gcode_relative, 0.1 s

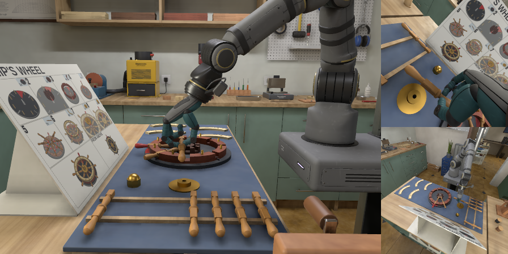R 477 192 86, -15 1 -99, 99 -1 -15, 0, tips 15 30 90, 16 47 91, 6 37 53. Base. Camera 450 808 268, 1 -98 -21, -100 -2 1

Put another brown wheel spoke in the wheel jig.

G91 G1 X-2.2 Y-23.9 Z-3.0 A0.0 B-0.4 C0.0 S0.1
